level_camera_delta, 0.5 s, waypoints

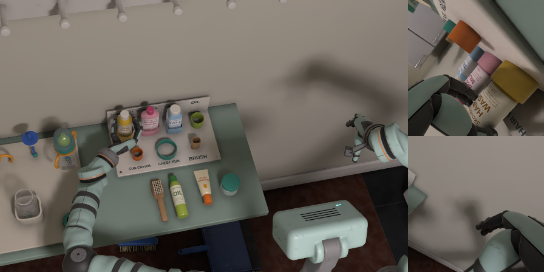R 518 1321 733, 0 100 0, 0 0 100, 81, tips 13 -10 103, 18 89 104, 3 90 105. L -61 1602 912, -10 -5 99, -99 -2 -10, 41, tips 13 -11 105, 18 -65 106, 3 -65 106. Base. Camera 1682, 9 87 48, 99 -11 0

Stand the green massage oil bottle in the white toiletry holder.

R500500500 L524503440450484493514t500505500i500492500m500492500
